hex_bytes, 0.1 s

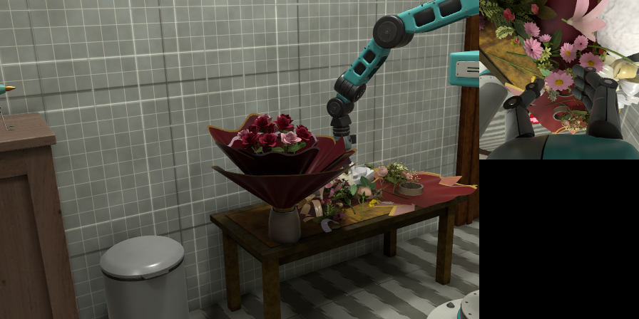R 346 473 1603, 4 100 5, -22 -4 97, 43, tips 0 -30 122, 19 25 123, 0 28 123, -19 26 123. Camera 604, -1 25 97, 100 6 0

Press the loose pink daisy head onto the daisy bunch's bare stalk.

800800800800800800BC2800800800800800800800800800800800800
